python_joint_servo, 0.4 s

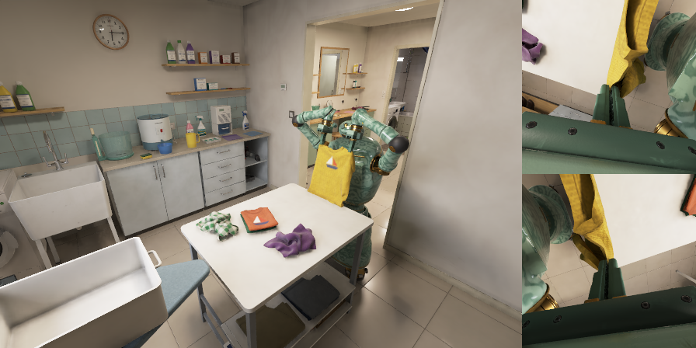R joints 156 31 -75 113 -96 134 -48, 329 -105 1174, 24 0 -97, 97 2 24, 2. L joints 153 31 -70 114 -101 140 -47, 323 115 1174, 24 1 -97, -97 -4 -24, 2. Torso joints 182. Base. Camera 1607 932 1637, -54 -74 -40, -80 60 -2
right.servo_j([2.725, 0.541, -1.301, 1.968, -1.674, 2.336, -0.840])
right.gripper.move(0.002)
left.servo_j([2.665, 0.548, -1.214, 1.991, -1.759, 2.450, -0.814])
left.gripper.move(0.002)
torso.move(0.182)
base.move(0.000, 0.000, 0.000)

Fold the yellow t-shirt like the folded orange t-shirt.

right.servo_j([2.565, 0.560, -1.271, 2.133, -1.658, 2.215, -0.659])
left.servo_j([2.492, 0.563, -1.171, 2.157, -1.740, 2.339, -0.628])
